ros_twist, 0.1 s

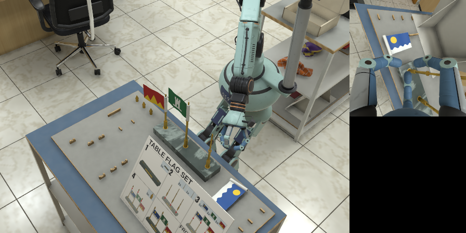R 436 334 1003, 58 43 -69, 69 -71 15, 28, tips 0 -22 132, 19 11 132, -19 11 133. Base. Camera 1191 853 2137, -45 -51 -73, -76 65 2

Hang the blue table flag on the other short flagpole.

twist: {linear: {x: 0.008, y: 0.094, z: -0.085}, angular: {x: -0.74, y: 0.23, z: 0.78}}
gripper: {position: 0.029}
thumb: {thumb_x: 0.000, thumb_y: 0.000, thumb_z: 0.000}
index: {index_x: 0.000, index_y: 0.000, index_z: 0.000}
middle: {middle_x: 0.000, middle_y: 0.000, middle_z: 0.000}
cmd_vel: {linear: {x: 0.000, y: 0.000}, angular: {z: 0.00}}
